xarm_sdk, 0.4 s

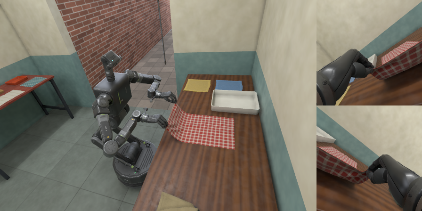R 477 -145 134, 69 -1 -72, 72 0 69, 0, tips 18 52 120, 17 60 126, 4 52 123, -12 50 122, -28 53 109. L 477 142 135, 69 0 -72, -72 0 -69, 0, tips 14 -43 124, 22 -50 126, 3 -49 126, -13 -47 122, -27 -49 110. Base. Camera 825 -1017 986, -33 75 -58, 94 31 -13
right.set_servo_cartesian([476.8, -145.4, 134.5, 136.3, 0.2, 89.7])
right.set_gripper_position(0)
right.move_thumb(17.5, 51.7, 119.6)
right.move_index(16.6, 60.0, 126.2)
right.move_middle(3.9, 51.7, 122.8)
right.move_ring(-12.4, 50.5, 121.9)
right.move_little(-27.5, 52.6, 109.3)
left.set_servo_cartesian([477.0, 142.1, 135.0, -136.1, 0.0, -89.9])
left.set_gripper_position(0)
left.move_thumb(14.1, -43.0, 124.4)
left.move_index(21.9, -50.5, 125.7)
left.move_middle(3.3, -48.9, 125.8)
left.move_ring(-13.0, -47.1, 121.8)
left.move_little(-27.2, -49.3, 109.5)
base.move(0.0, 0.0, 0.0)

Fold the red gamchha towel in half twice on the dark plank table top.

right.set_servo_cartesian([504.3, -145.8, 167.4, 146.2, 0.1, 89.7])
right.move_thumb(19.4, 70.9, 108.1)
right.move_index(19.6, 37.7, 116.8)
right.move_middle(5.0, 47.3, 120.5)
right.move_ring(-12.4, 51.3, 121.9)
left.set_servo_cartesian([503.9, 141.4, 166.8, -146.0, 0.0, -90.2])
left.move_thumb(19.3, -77.9, 104.9)
left.move_index(18.3, -28.9, 115.5)
left.move_middle(4.9, -38.9, 120.2)
left.move_ring(-13.0, -47.0, 121.8)
left.move_little(-27.5, -50.1, 109.5)
base.move(0.1, 0.1, 0.0)
